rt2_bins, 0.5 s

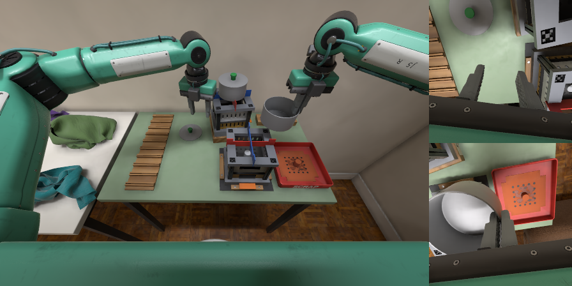R 538 -268 252, 1 0 -100, -1 -100 0, 4. L 585 50 203, 0 0 -100, -28 -96 0, 48. Base. Head 0 50. Camera 133 -1 572, 64 0 -77, 0 -100 0

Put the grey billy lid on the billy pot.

0 82 189 142 128 128 128 255 184 172 80 127 128 173 144 128 128 128 128 128
